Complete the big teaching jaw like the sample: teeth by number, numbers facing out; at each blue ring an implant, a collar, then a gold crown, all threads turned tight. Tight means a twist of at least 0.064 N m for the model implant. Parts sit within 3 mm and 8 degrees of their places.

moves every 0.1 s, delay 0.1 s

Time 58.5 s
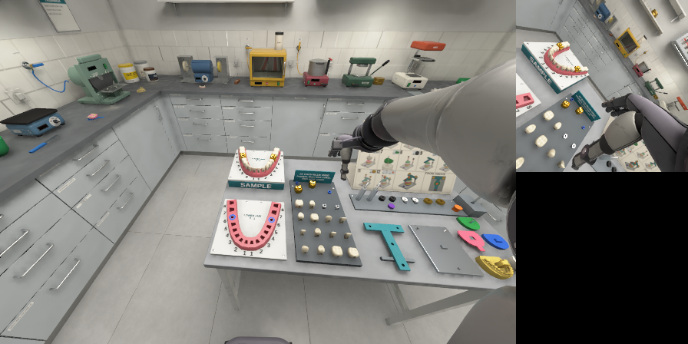C542 R555574341500600500502500600081t513490603i518589604m503590605r489590602e535507251

B520542481
B516535484
B512527488
B509518492
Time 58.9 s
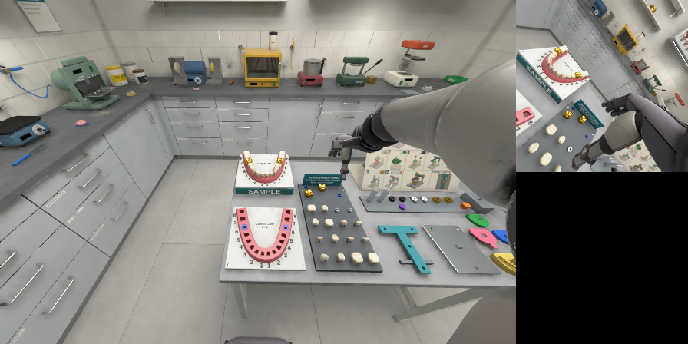C542 R555574341500600500502500600081t513490603i518589604m503590605r489590602e534507251

B505510496
hold
hold
hold
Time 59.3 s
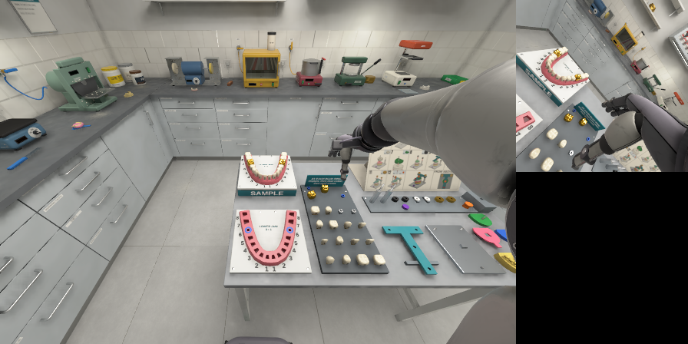C542 R555574341500600500502500600081t513490603i518589604m503590605r489590602e532507252

hold
hold
hold
Ri499500500m500494500r500499500
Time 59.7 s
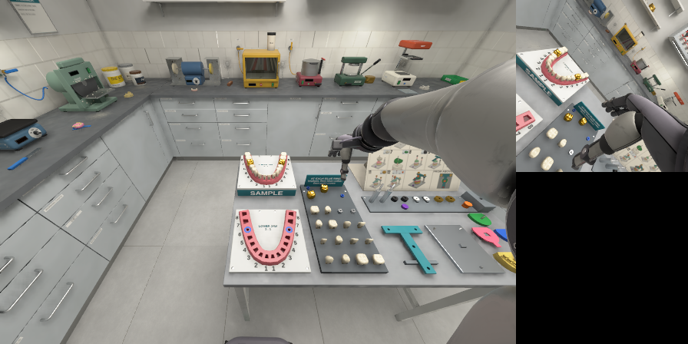C542 R555574341500600500502500600081t513490603i518589604m503590605r489590602e532507252

Ri497500500m500472495r500483501
Ri496500500m501453477r501456489
Ri496500500m502456463r502447464
Rm502475466r502463455
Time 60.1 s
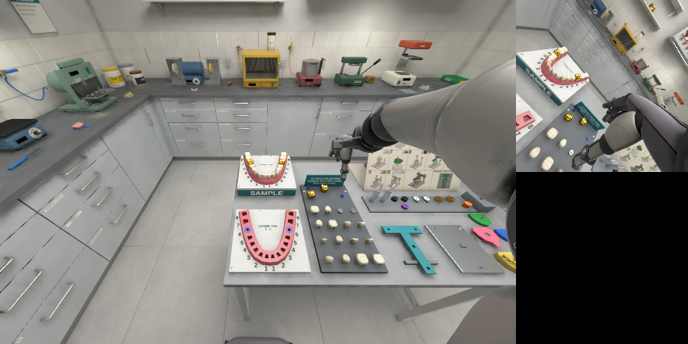C542 R555574341500600500502500600068t513490603i515589604m503552593r490559599e531507252

Rm501492480r501486465
Rm500498493
Rm500499495r500500495
R500501500t500504501i500496501
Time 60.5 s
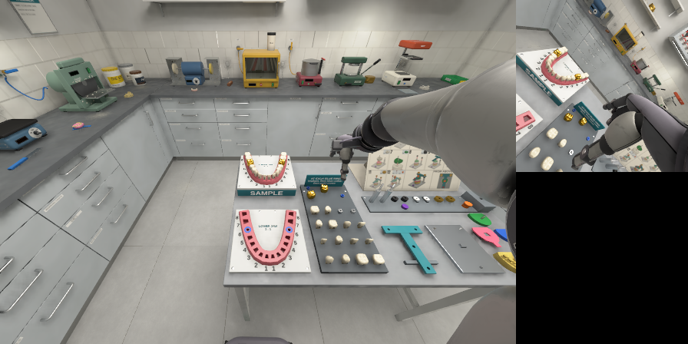C542 R555574341500600500502500600060t513489603i513588604m505537566r491534557e531507252

R505511501500496500500t500509500i500490497
R512524503500492500500t500511496i500488492
R520538506500488500500t500513490i500490489
R526548508500485500500t500512487i500491488
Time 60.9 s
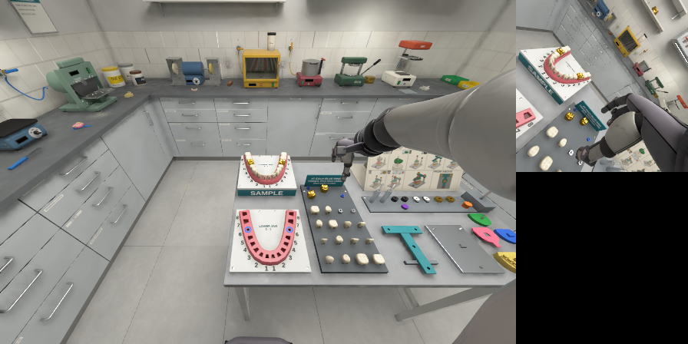C541 R557578342500600500497500600043t513500602i513574601m505536562r491534556e536507253

R528555508500483500500t500511490i500490493
R529558508500482500500t501511494i501490496
R529558508500481500500t501509498i501495499
R530558508501482500500t501508498i501494498m500500499r500500499
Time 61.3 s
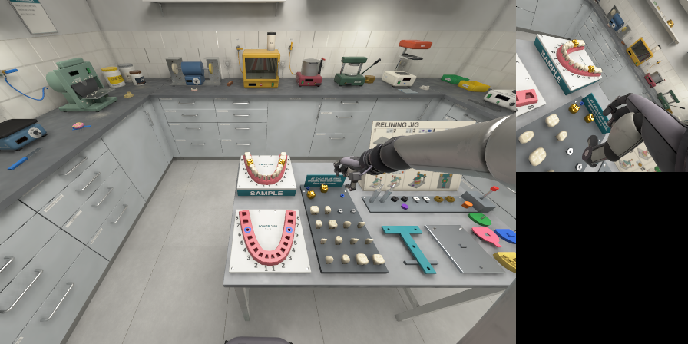C542 R566596345500600499477501597023t513514591i513563591m505536562r491534556e556512261

R529557508501482500500t500501500i500497500m500501500
R526554507501483499500t499500500m500501500
R520546505501486499500t500500501m500500501
R512535502500489500500t500504499i501494498m500500499e521529513
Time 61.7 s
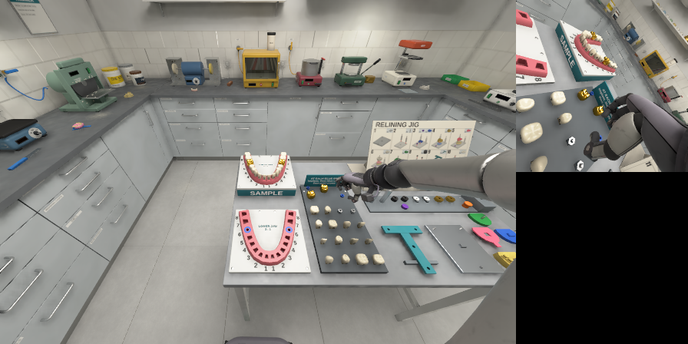C542 R576615348500600500458500591018t513517590i514560591m505537562r491534555e575526268

R506521501t501512496i502487495m500500497r500500498
R502510500500497500500t500501500i500501501m500499500r500500501
Rt500497501m500500501r500500501
R499500499t500494502
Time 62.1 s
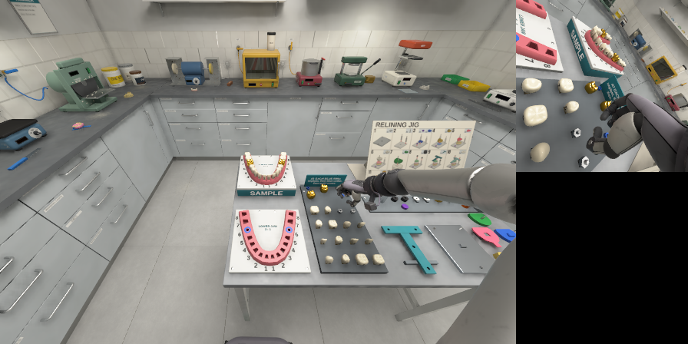C542 R578623348500600500451500587009t514524589i515554590m505536561r491534555e581534271

hold
Ri500501500
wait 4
R498498499
hold
hold
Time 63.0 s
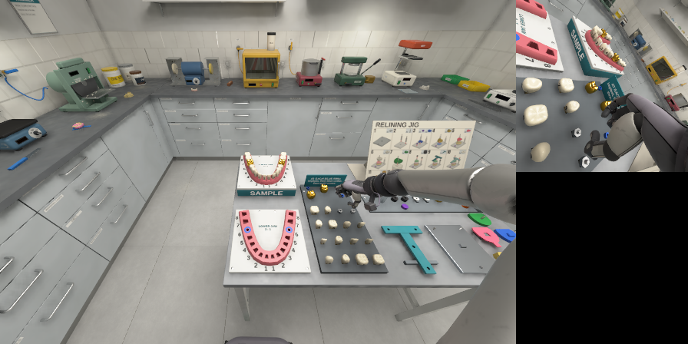C542 R578623348500600500451500587017t514519590i514560592m505537562r491534556e581534272

hold
R500511499
R501523498
R501534498
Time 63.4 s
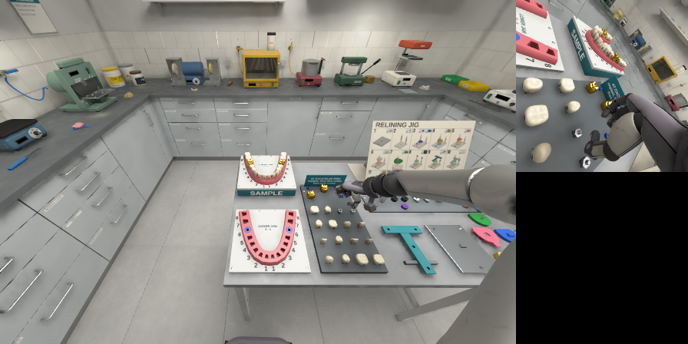C542 R578624348500600500451500587017t514519590i514560592m505537562r491534556e581534272

R501537498
R501533498
R500526499
R499516499
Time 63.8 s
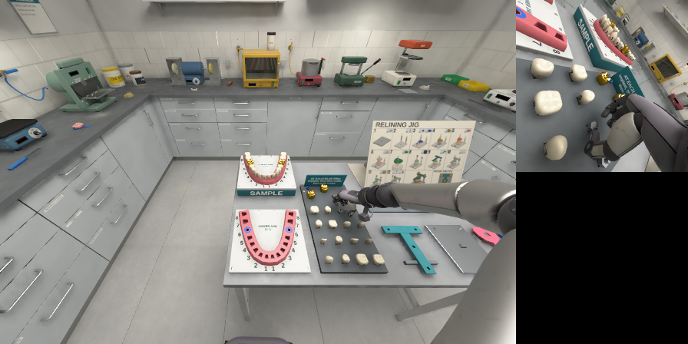C542 R579636347500600500451500587017t514519590i514560592m505537562r491534556e585541274

hold
hold
hold
hold
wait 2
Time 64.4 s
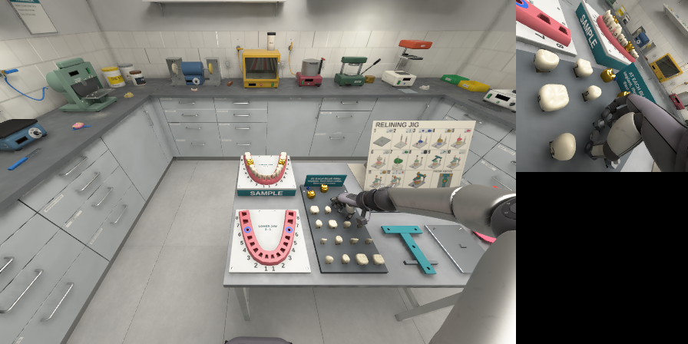C542 R579639347500600500451500587017t514519590i514560592m505537562r491534556e586544275

R500499500t500505500i500495500
hold
R500500500i500495500
Ri501495500
Ri501495500
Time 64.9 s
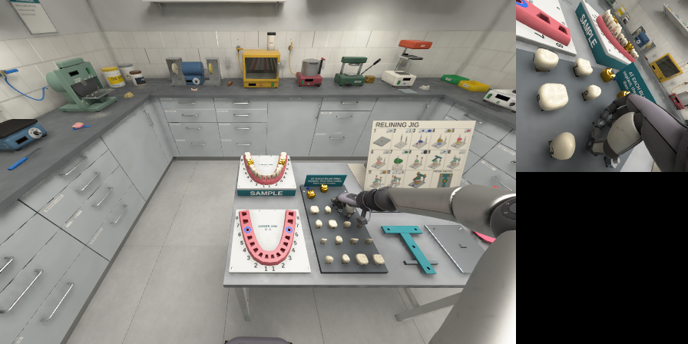C542 R579639348500600500451500587010t514524590i514555592m505537562r491534556e586545275

Rt501502500i501495500
Rt500503500i500495500
Rt500503500i500495500
R499497500t500499499i500499499
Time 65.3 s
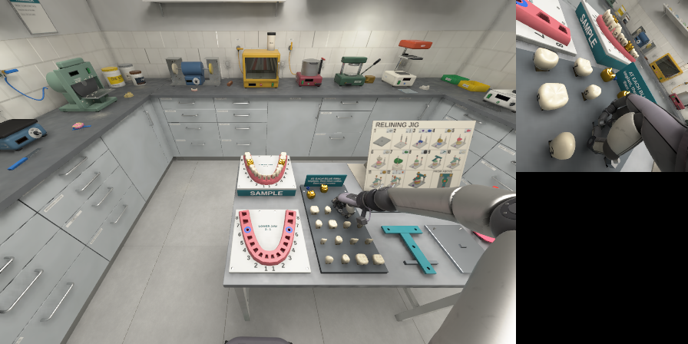C542 R579639348500600500451500587005t514525591i515550592m505537562r491534556e586545275

R499494500t501502498i501497497m500500499r500500499
R499485499t501505497i501494496m500500497r500500497
R498475499500497500500t501507497
R495465498500485500500m500500497
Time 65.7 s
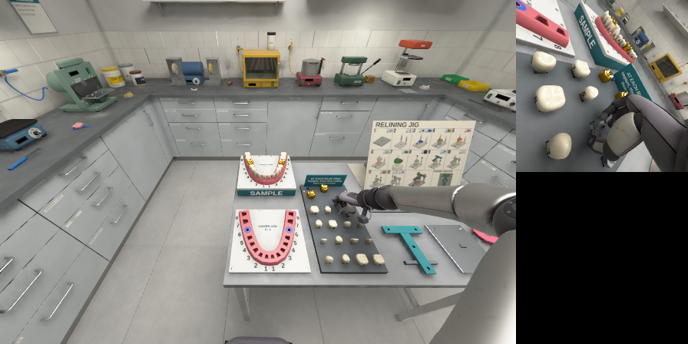C542 R579637348500600500451500587004t515526590i515548591m505537560r491534554e586544274

R489460497500471500500t500507498i501493497m500500497r500500498
R472467493500458500500r500500498
R454478489500450500500m500500497r500500498e489498510
R441489485500446500500e484501517
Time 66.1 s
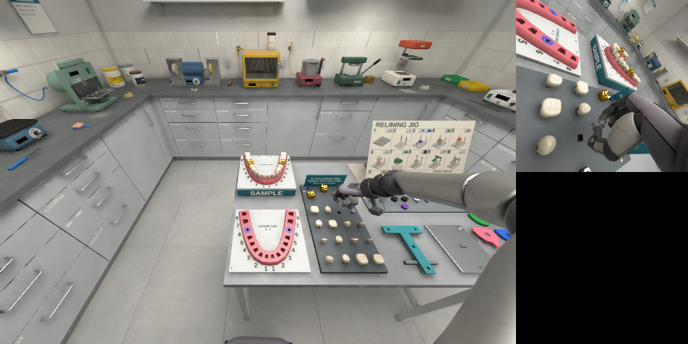C541 R574626347500600500425500566003t514526590i515548591m505537557r491534551e584539273

R434495484500445500500m500500498r500500498
R432498483500446500500m500500498
R431499482500446500500
R431499482500447500500m500501498r500501498
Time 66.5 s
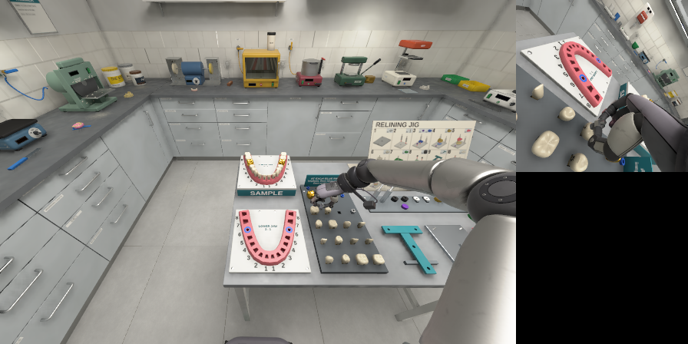C542 R553624341500600500400500510003t514526590i515548591m505537554r491534549e578539279

R431499482500447500500
R431500483499447500500
R431500483499447501500
R431500483499447501500r500501499
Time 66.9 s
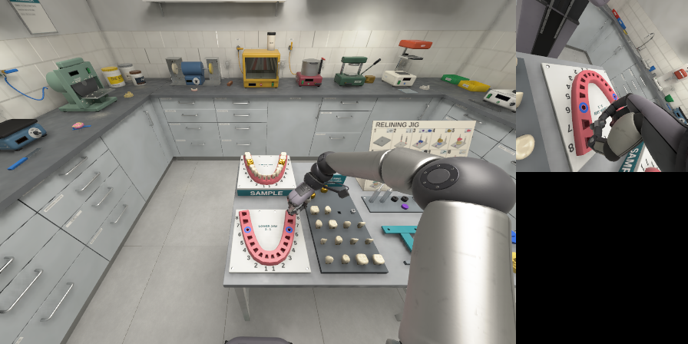C542 R530624336501600500413501450004t514526590i515548591m505538553r491535548e566541288

R431499482500447501500
R431499482500447500500
R431500482500447500500e432512512
R434504483500446500500
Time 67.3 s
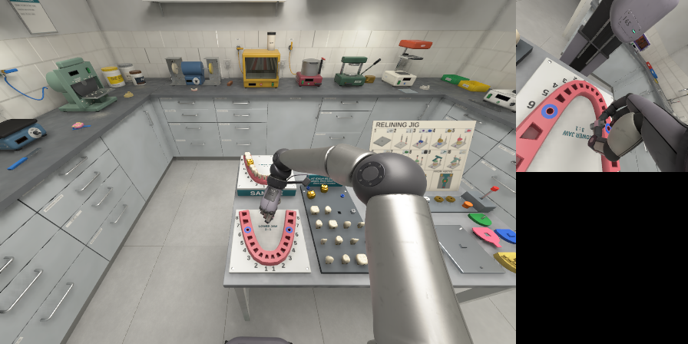C542 R508624331500600500458500409004t514526590i515548591m505538553r491536547e548545296

R441508484500448500500
R459516488500461500500
R478521493500476500500
R492518497500489501500
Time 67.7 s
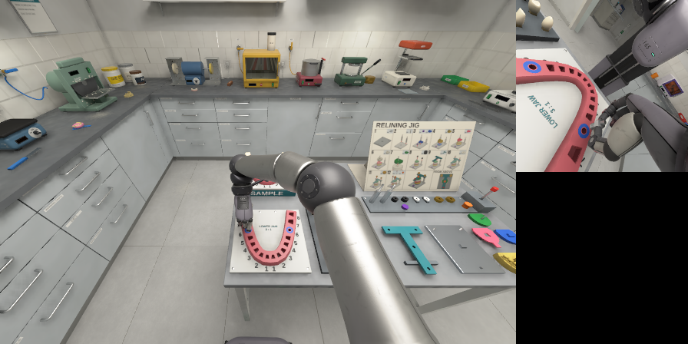C542 R491627326500600500510500401004t514526590i515548591m505538553r491536547e528551298

hold
hold
hold
hold
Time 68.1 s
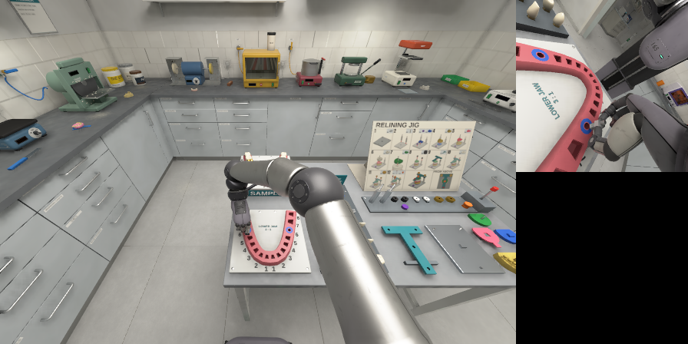C542 R489631326499600500517500401004t514526590i515548591m505538553r491536547e524555298

hold
hold
hold
hold
R501500499
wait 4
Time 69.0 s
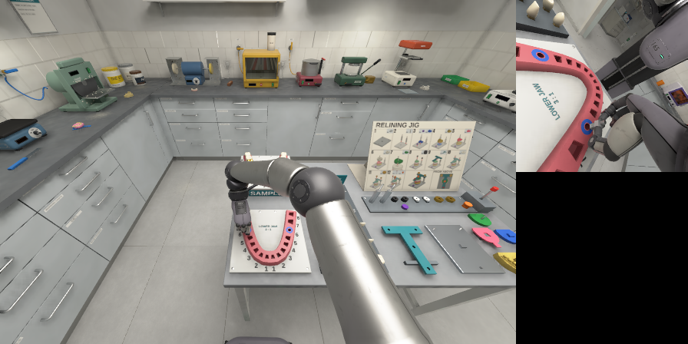C542 R490631326499600500516500401004t514526590i515548591m505538553r491536547e525555298

R501499499
R502500500
hold
R502502500
R501504500
R501507499
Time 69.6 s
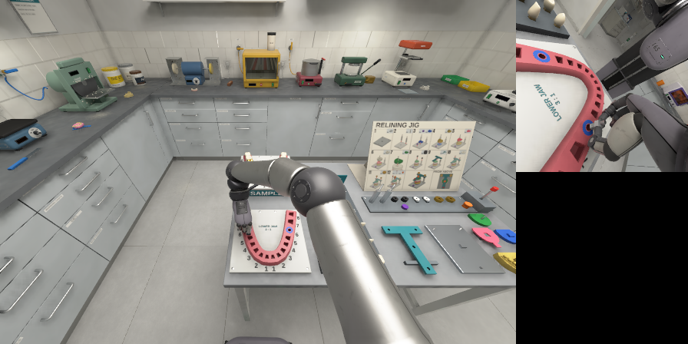C542 R490632326499600500516500401004t514526590i515548591m505538553r491536547e525555299

R500510499
R500511499
R500509499
R500505499500503499500t502507497
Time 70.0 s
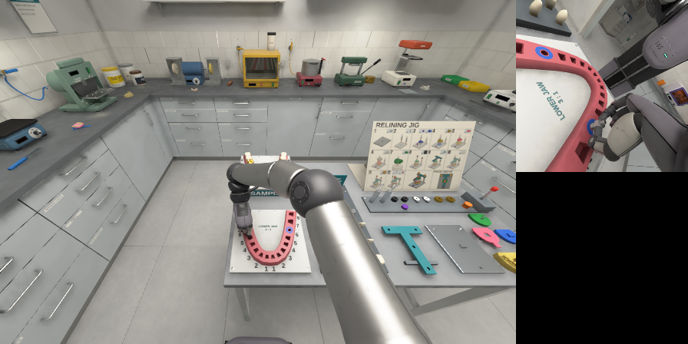C542 R490635326499600500516500401004t514526590i515548591m505538553r491536547e525556299

R500502500500522499500
R500500501500545500500
R500500502500562500500
R501500502500570500500
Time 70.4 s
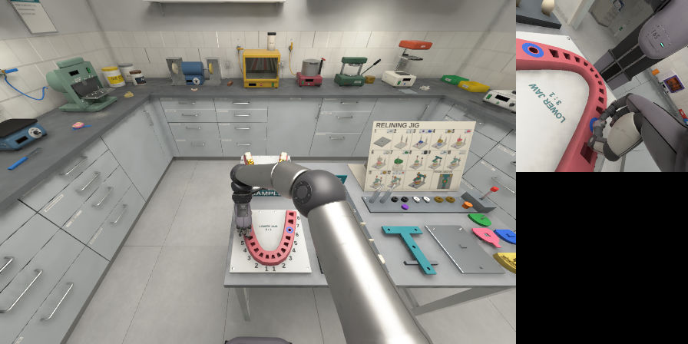C542 R491636326500600500496500400004t514526590i515548591m505538553r491536547e528556300

R501500502500572500500
R501500502500573500500e542470488
R502500502500574501500
R502499501500574501500
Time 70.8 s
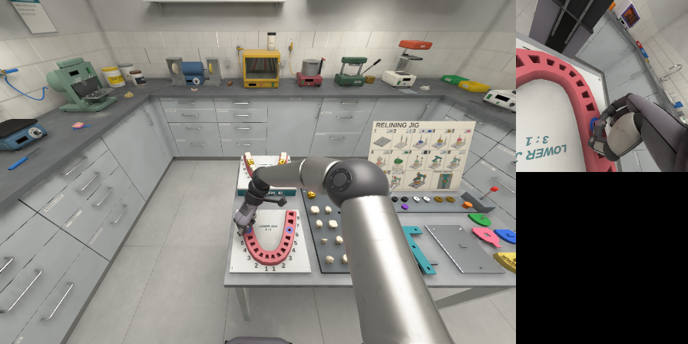C542 R490636327501600501426501432004t514527590i515548591m505538553r491536547e541549298

R503499501500574501500
R503500500499574501500
R504500500499574500500
R504499499500573500500e503485489
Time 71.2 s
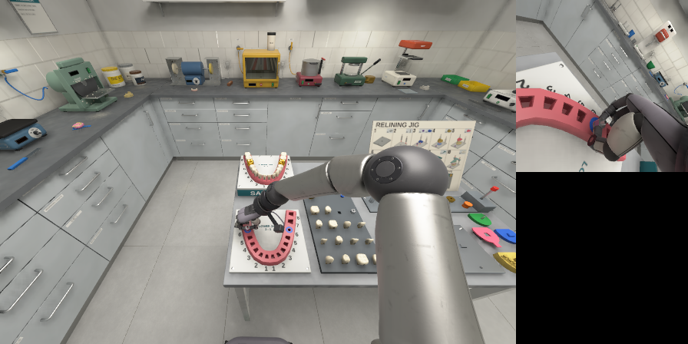C542 R490636328500600500400500509004t515527590i515548591m505538553r491536547e551539292

R503499499500573500500
R504500498500572499500
R503500498500572499500
R503500497500572499500e462499504
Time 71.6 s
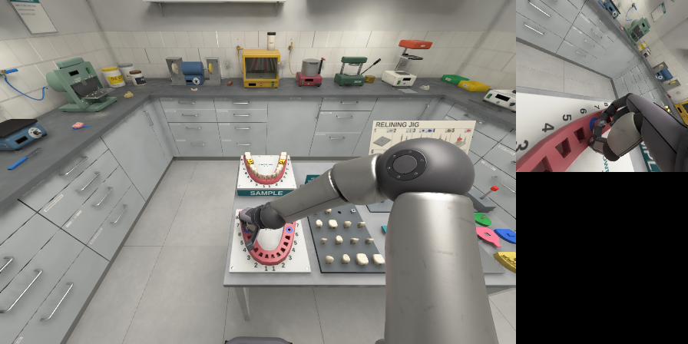C542 R491636328499600499440500580004t515527590i515548591m505538553r491536547e550535290

R502499497501572499500
R502500497501572499500
R502500496500572499500
R501500496500572499500
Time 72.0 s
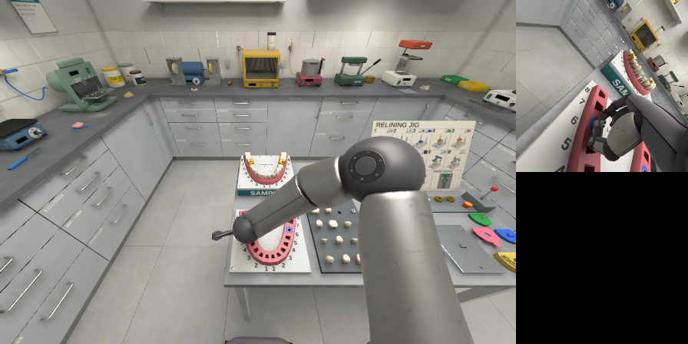C542 R492636328499600500518500598004t515526590i515548591m505538553r491536547e536536291

R500499496500572499500
R500499496499572500500
R499500497499572500500
R499500497499572500500
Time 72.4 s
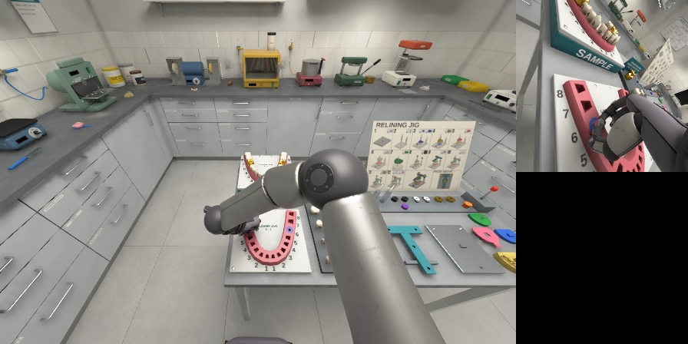C542 R492636327500600500585500553004t515526590i515548591m505538553r491536547e525543294

R498499498499572500500
R498499498500568500500
R499499499500549500500
R499499499500527500500
